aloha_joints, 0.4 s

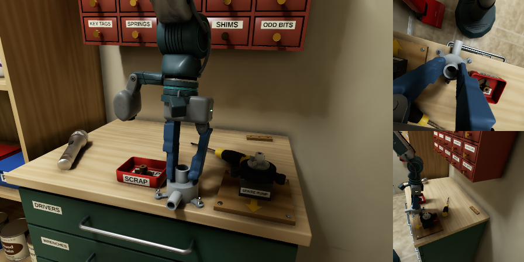R joints 38 45 101 -3 43 -12, 432 -327 51, -16 8 -98, 40 92 1, 29. Torso joints 327. Camera 15 -307 284, 93 -13 -34, -13 -99 3
[0.666, 0.787, 1.765, -0.054, 0.758, -0.210, 0.32, 0.327]

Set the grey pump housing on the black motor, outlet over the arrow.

[0.663, 0.785, 1.769, -0.062, 0.752, -0.200, 0.21, 0.327]
